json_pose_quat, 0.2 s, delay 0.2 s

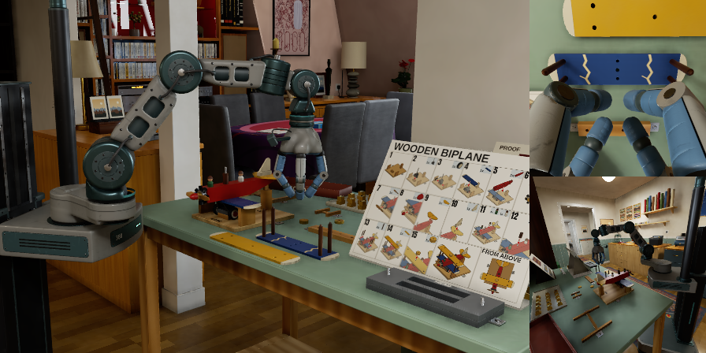R 615 83 140, -1 0 -100, -16 99 0, 25, tips 0 -22 157, 22 0 157, 0 22 157, -21 0 157. Base. Camera 850 -1364 470, -21 96 -20, 98 22 0
{"arm": {"position": [0.615, 0.083, 0.140], "rotation": [0.005, 0.081, -0.997, 0.001], "gripper": 0.025, "thumb": [0.000, -0.022, 0.157], "index": [0.022, 0.000, 0.157], "middle": [0.000, 0.022, 0.157], "ring": [-0.021, 0.000, 0.157]}, "base": [0.000, 0.000, 0.000]}

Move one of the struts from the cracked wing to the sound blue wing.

{"arm": {"position": [0.685, 0.035, 0.114], "rotation": [0.001, 0.076, -0.997, 0.001], "thumb": [0.000, -0.022, 0.158], "ring": [-0.022, 0.000, 0.157]}}
